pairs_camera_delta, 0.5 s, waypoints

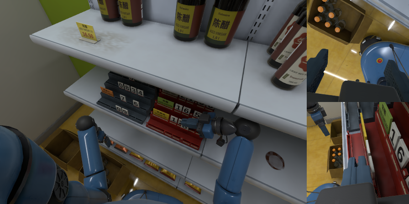R 137 90 600, -76 1 65, 46 -69 55, 4. L -306 239 799, 1 63 78, 99 11 -10, 94. Base. Head 13 51. Camera 1556, 0 -63 -77

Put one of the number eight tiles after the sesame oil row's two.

R: position x=+40 y=-4 z=+2 rotation rx=+0.8 ry=-2.3 rz=+2.0 grip=-4 | L: position x=+0 y=+0 z=+0 | base forward=+0 left=+0 turn_left=+0.0
